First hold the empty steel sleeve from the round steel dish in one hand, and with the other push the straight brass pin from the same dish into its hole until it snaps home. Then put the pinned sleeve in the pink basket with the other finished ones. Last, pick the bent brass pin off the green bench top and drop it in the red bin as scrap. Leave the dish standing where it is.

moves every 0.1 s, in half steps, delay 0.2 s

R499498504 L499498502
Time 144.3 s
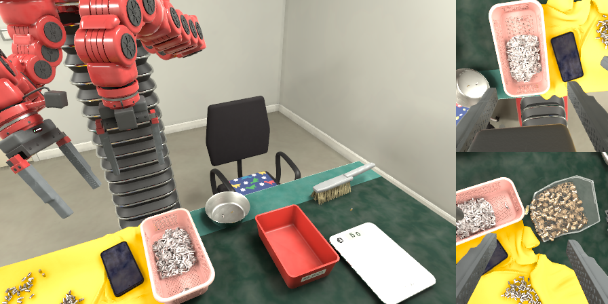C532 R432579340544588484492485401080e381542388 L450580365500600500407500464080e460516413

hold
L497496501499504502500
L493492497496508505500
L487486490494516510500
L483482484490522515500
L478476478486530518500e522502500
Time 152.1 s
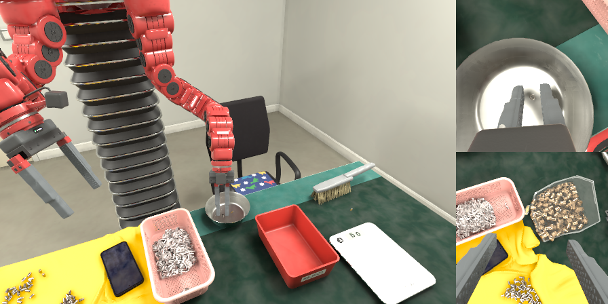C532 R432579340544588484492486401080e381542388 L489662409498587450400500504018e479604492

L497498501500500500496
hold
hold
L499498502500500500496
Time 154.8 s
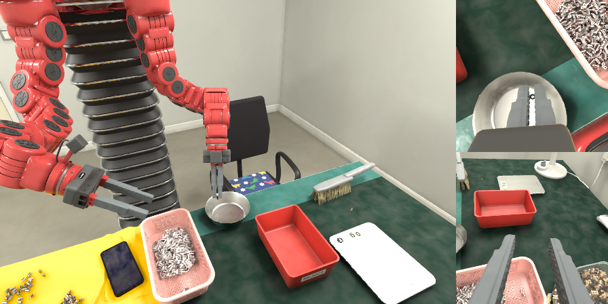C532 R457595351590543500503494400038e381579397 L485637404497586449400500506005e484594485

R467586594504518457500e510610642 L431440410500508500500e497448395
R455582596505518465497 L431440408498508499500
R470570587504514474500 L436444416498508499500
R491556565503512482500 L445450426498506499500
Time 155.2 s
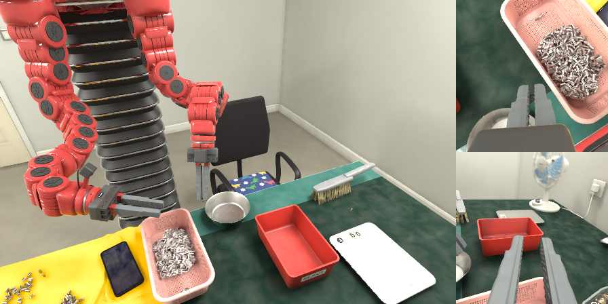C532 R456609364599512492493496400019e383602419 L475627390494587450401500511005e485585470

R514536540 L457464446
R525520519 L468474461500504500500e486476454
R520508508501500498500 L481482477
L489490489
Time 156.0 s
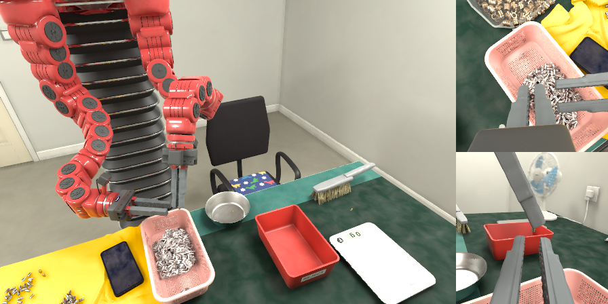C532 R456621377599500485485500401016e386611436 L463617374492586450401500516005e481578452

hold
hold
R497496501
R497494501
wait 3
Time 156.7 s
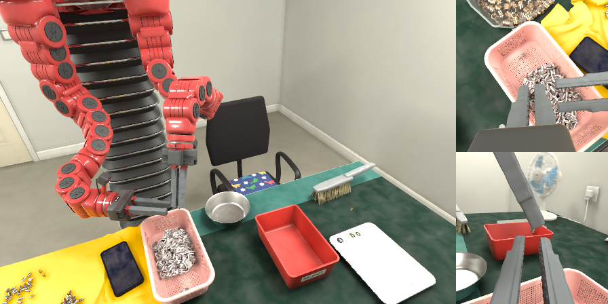C532 R456621377599500485485500401016e386611436 L463617374492586450401500516005e481578452

R504498501
R508496501
R518496499
R527496498
R532496496
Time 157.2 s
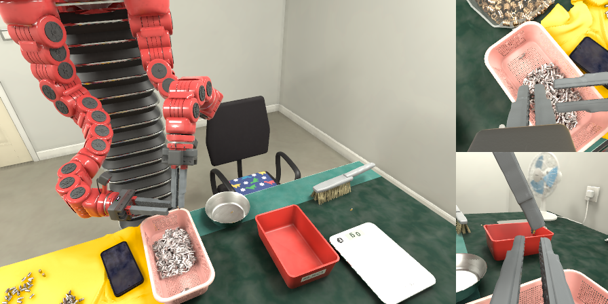C532 R457621377599500485485500401016e386611436 L463617374492586450401500516005e481578452

R534498496
R527496498
R518496499
hold
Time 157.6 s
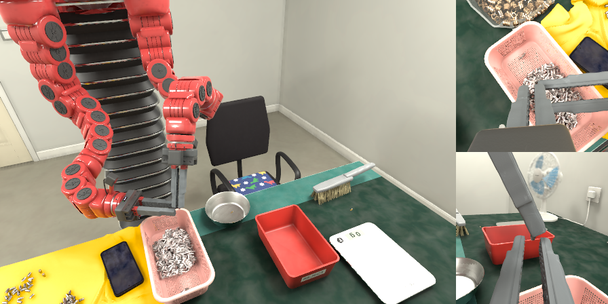C532 R463621376599500485485500401016e388610434 L463617374492586450401500516005e481578452

R502498501
hold
R499498502500500500484
hold
hold
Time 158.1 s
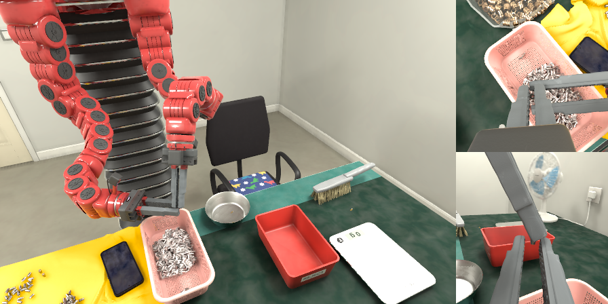C532 R464620376599500485485500401016e389610434 L463617374492586450401500516005e481578452

hold
hold
hold
hold
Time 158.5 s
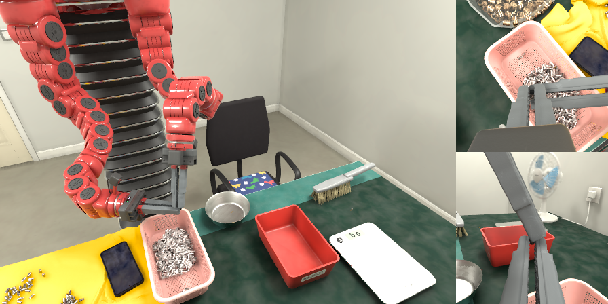C532 R464620375599500485485500401006e389610434 L463617374492586450401500516005e481578452

hold
L498498499500500500511
L498496499
L499486502
L500474506500498500500e509478499
L507462516501488503500e517464507
L514460523503476508500e521460513
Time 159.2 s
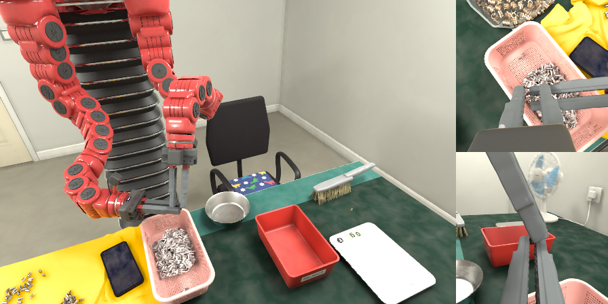C532 R464620376599500485485500401006e389610434 L463617374492586450401500516016e481578451

L526482536508454518500
L534510544511438526500
L542534551513424531500
L544542552515418532500e511516537
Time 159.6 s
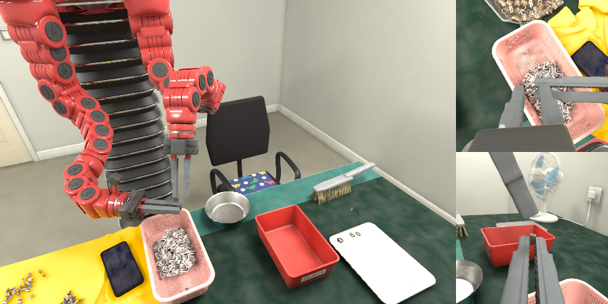C532 R464620376599500485485500401006e389610434 L466612378495587451400494500016e484572453

L545546555515416532500e512514535
L545546555513416531500e512512535
L545546555512416530500e511514537
L545546555510414528500e509514538
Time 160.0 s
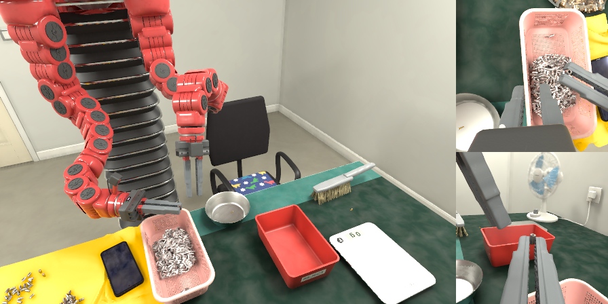C532 R464620376599500485485500401006e389610434 L473619386499590457413478456016e486575459

L545544555509414525500
L545546555508412523500
L544546556508412523500
L544546556506412522500
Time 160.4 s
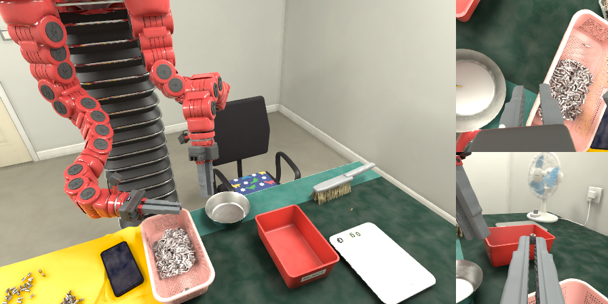C532 R464620376599500485485500401006e389610434 L481627394504593463448471420016e487577465

L544544556504412521500
L545544555503412519500e499524530
L546544553502410516500e497522529
L545546555502410516500e500516528
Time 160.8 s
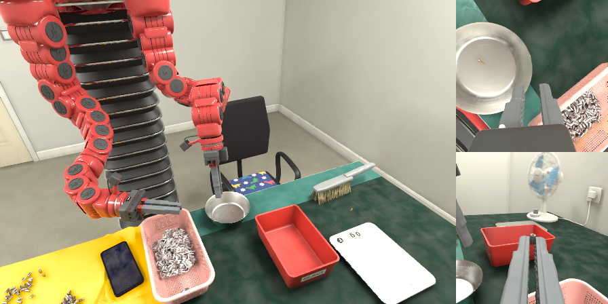C532 R464620376599500485485500401006e389610434 L489635403509595470496470405016e487582470

L542554556505412515500e502512522
L539560552509418516500
L529570542517438517500
L516576530522458520500
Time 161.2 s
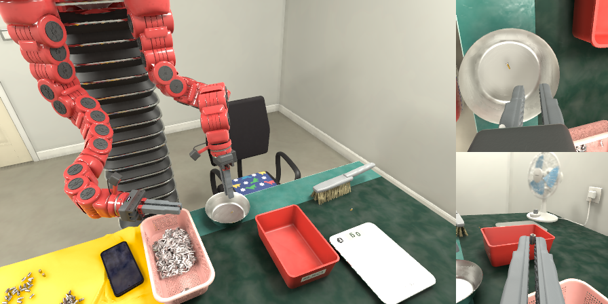C532 R464620376599500485485500401006e388610434 L496643412513597478545474415016e487585475

L501576518524480520500
L497568514525492519500
R497498501 L493550508518500514500
L491532505514502508500
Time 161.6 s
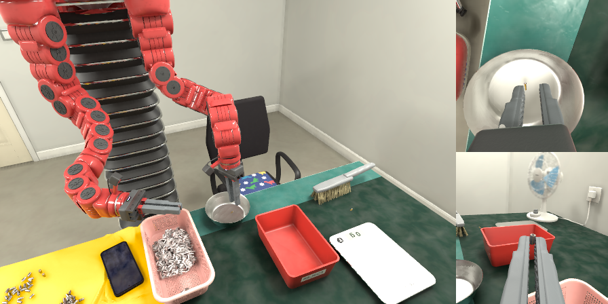C532 R464620376599500485485500401006e389610434 L499656416506600492567490426016e487590472

L495516502507502503500
L497506503
hold
hold
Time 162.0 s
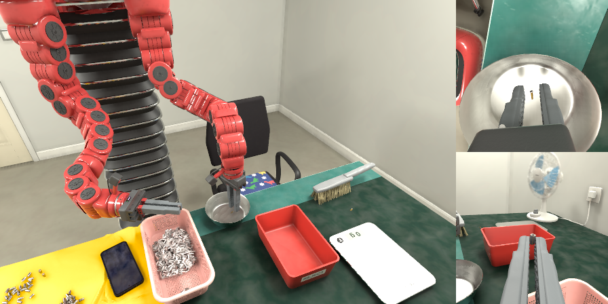C532 R464621376599500485485500401006e389610434 L499662417500600500567500426016e486592465

L499500502
L499504502
L499510502
L497514501
L497512501
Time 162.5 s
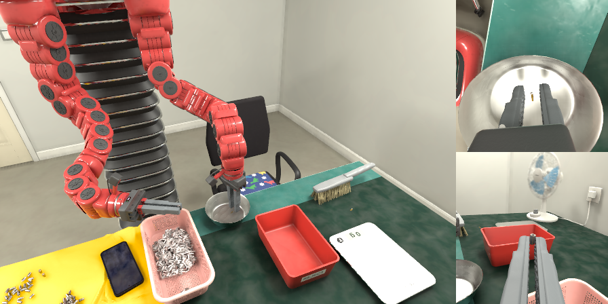C532 R464621376599500485485500401006e388610434 L499663417500600500567500426016e486593465

L497508501
hold
hold
hold
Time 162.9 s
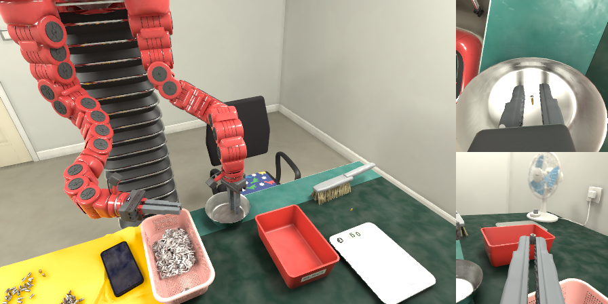C532 R464621376599500485485500401006e388610434 L499665417500600500567500426016e485594465

L497498501500500500493
hold
hold
L499498502500500500497
hold
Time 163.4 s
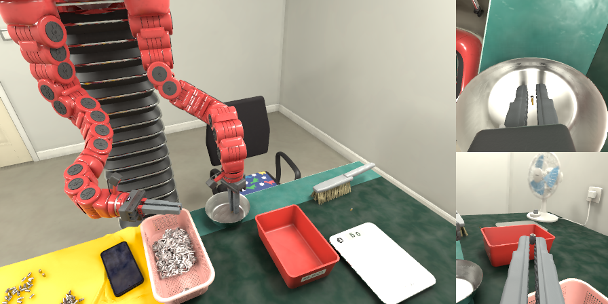C532 R464621376599500485485500401006e389610434 L499665417500600500567500426009e485594465

L499498502500500500497
hold
hold
hold
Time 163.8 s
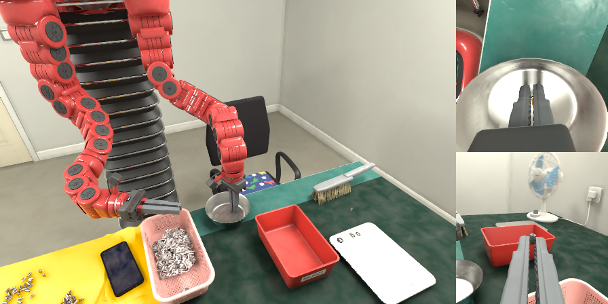C532 R464621376599500485485500401006e389610434 L499665417500600500567500426003e485594465

hold
L497486501
L497474501497502501500
L498456499492516503500
L496444499484532507500
L495436496476552512500
L494434493468568515500e538474552
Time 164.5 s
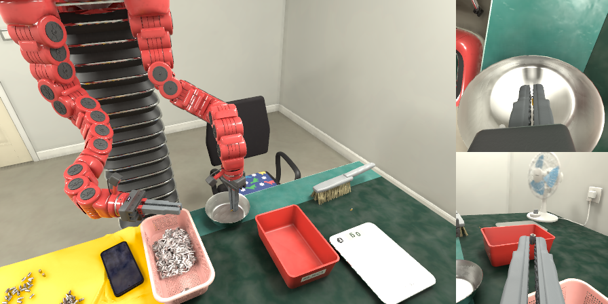C532 R464621376599500485485500401006e389610434 L498662417500600499565499424003e486593466

L492434488462576515500e538478552
L487436484459580512500
L479440477454578507500
L472444467451578504500
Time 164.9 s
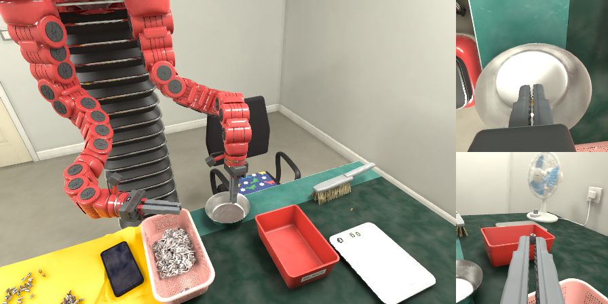C532 R464620376599500485485500401006e388610434 L498652416491598485538490408003e491589474

L468446461448576501500
L463446457445574497500
L461448457445572497500
L461448457444572495500
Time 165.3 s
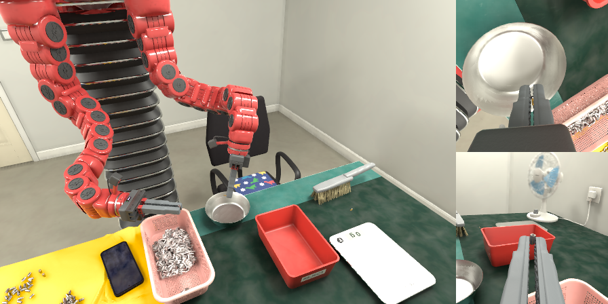C532 R464620376599500485485500401006e389610434 L494643412477592468497466406003e494589480

L461448457441568491500
L463448457437564486500
L464448460434558482500
L462446459431556479500
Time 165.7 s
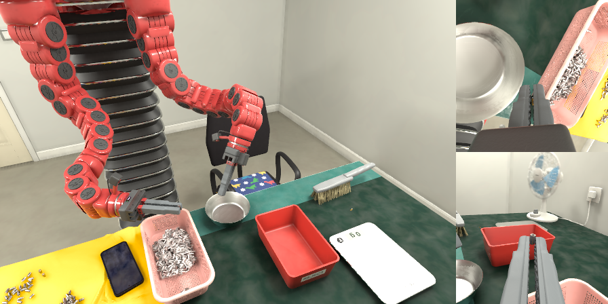C532 R464621376599500485485500401006e389610434 L488635404463580453461441429003e495592481

L464448462430552476500
L462448461428552476500
L462448461428550476500
L464446462427546473500
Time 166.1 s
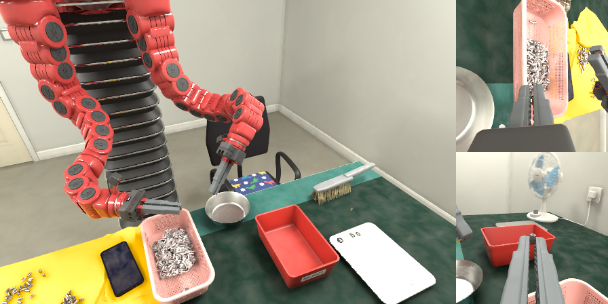C532 R464621376599500485485500401006e389610434 L482627398453564440437427472003e493597481

L466444461424538470500
L466444461423530467500
L466444461419526465500
L465444462419522465500e471530482
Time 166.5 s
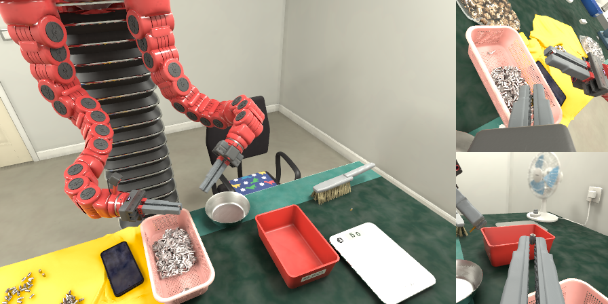C532 R464621376599500485485500401006e389610434 L477619391443545431426435519003e491602478

L465444462419522465500
L464450462423520467500
L457470457438516473500
L451494450458512481500
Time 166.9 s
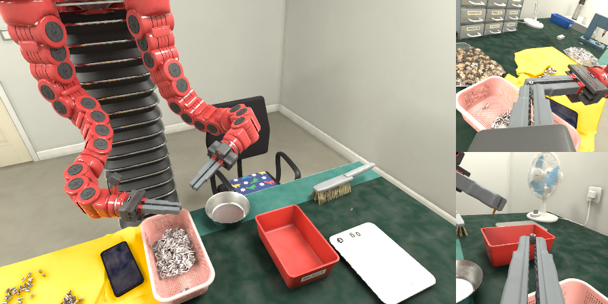C532 R464620376599500485485500401006e388610434 L471610385439523424422466553003e486608476

L458516460
L471526471
L486524488
L493516495498498499500
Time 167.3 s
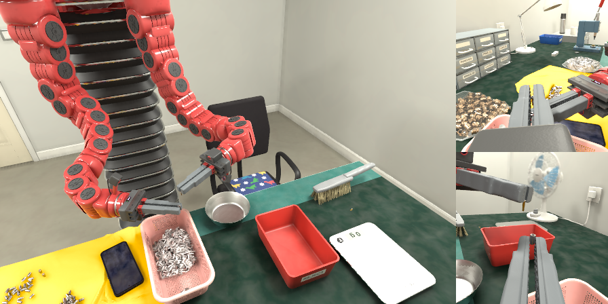C532 R464621375599500485485500401006e388610434 L464608377434508425425493566003e481611468

L497508501
hold
L499500502
hold
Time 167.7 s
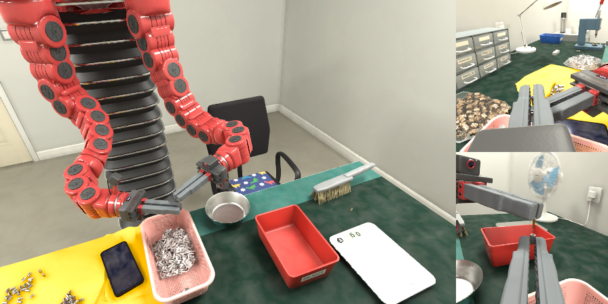C532 R464621376599500485485500401006e388610434 L463611375435508425424494565003e479612467

hold
L498500499501500496500
L498504499502500494500
L498506499
hold
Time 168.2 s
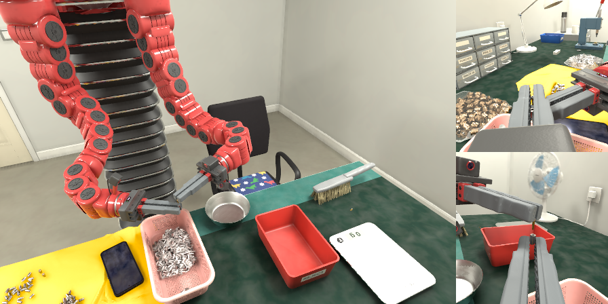C532 R464621376599500485485500401006e388610434 L463612375435509425424494565003e479612468

L499502502
hold
hold
hold
hold
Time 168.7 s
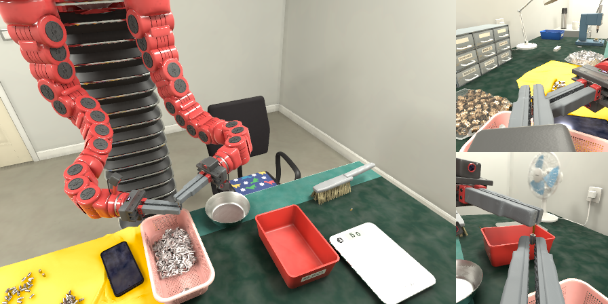C532 R464621376599500485485500401006e388610434 L463613375435510425424495565003e480612467

L499500502
L499502502
L499504502
L497506501
L497508501
L497508501501500498500
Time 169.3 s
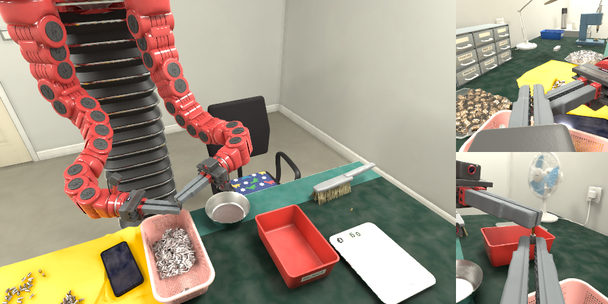C532 R464621376599500485485500401006e388610434 L463613375435510425424495565003e480612467

L497508501
hold
hold
hold
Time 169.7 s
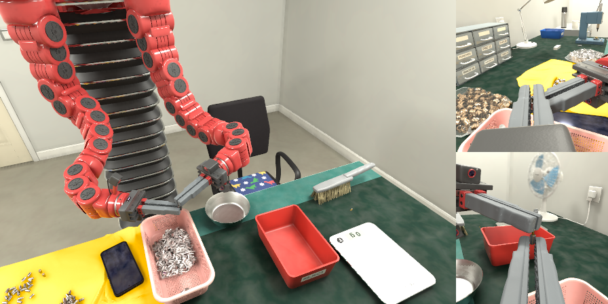C532 R464621376599500485485500401006e388610434 L463615375435510425424496565003e479612467

hold
L497500501500500500510
L497500501500500500509
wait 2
L499492502
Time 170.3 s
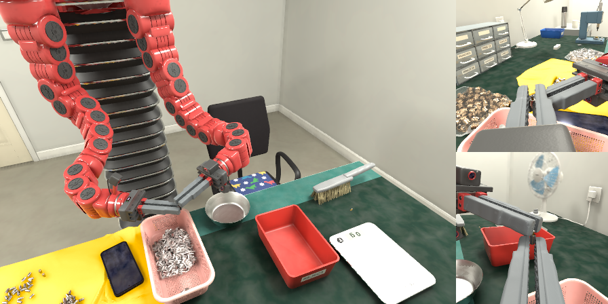C532 R464620376599500485485500401006e388610434 L463615375435511425424495565012e479613467

L499482502
L497478503498500499500
L492482503496500499500
L487490506494500498500
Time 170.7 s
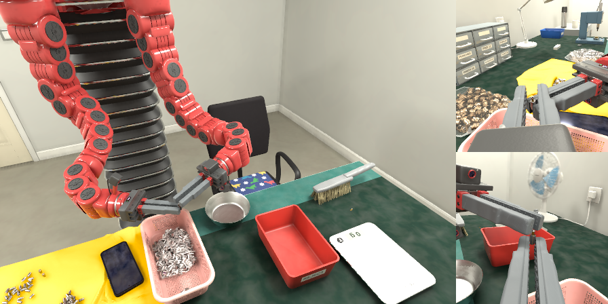C532 R464620376599500485485500401006e388610434 L463614375435511425424496565012e479612467

L484496507493500497500
L487500506493500497500
L491506505
L495510502
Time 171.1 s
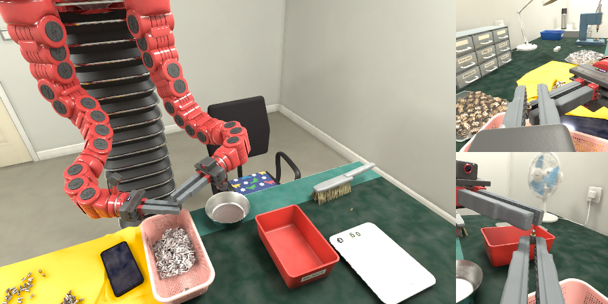C532 R464621376599500485485500401006e388610434 L461613376435509424424498565012e478613468

L497512501
L497510501
L499508502
L499508502
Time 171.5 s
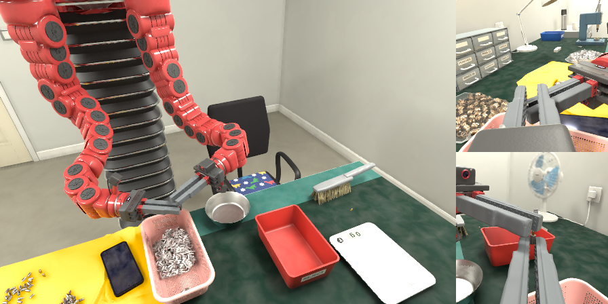C532 R464621376599500485485500401006e388610434 L461614376435508424424500565012e477614469

hold
L499500502
L499494502
L500486504
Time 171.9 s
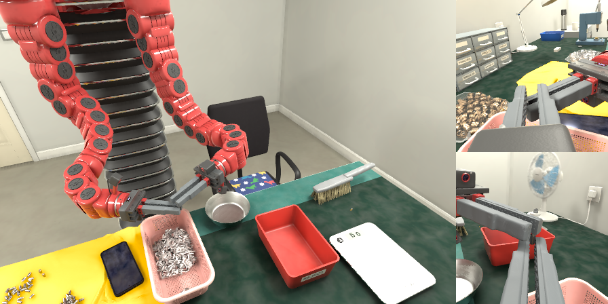C532 R464621376599500485485500401006e388610434 L461615376435508424424500565012e477614469

L504480510
L507478514
hold
hold
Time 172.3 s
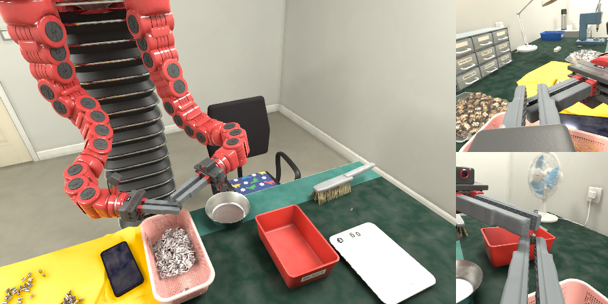C532 R464620376599500485485500401006e388610434 L461614377435508424424500565012e477614469

hold
hold
L493500495
L488504491
L488508491
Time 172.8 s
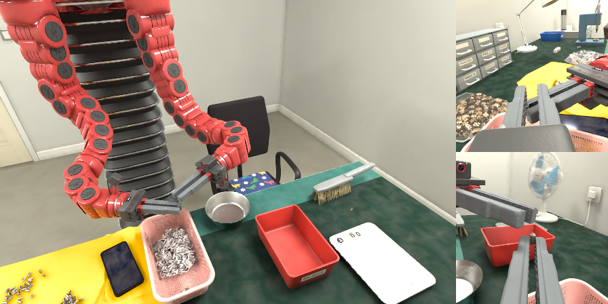C532 R464621376599500485485500401006e388610434 L462612378435508424424500565012e478613470

L493510495
L496512499
L497512501
L497510501
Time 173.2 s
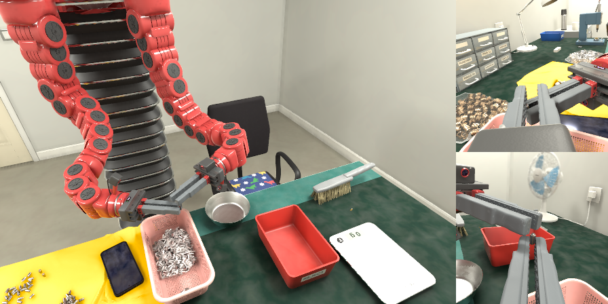C532 R464621376599500485485500401006e388610434 L461614376435508424424500565012e477614469

L499504502
L499494502
L499486504
L503478508
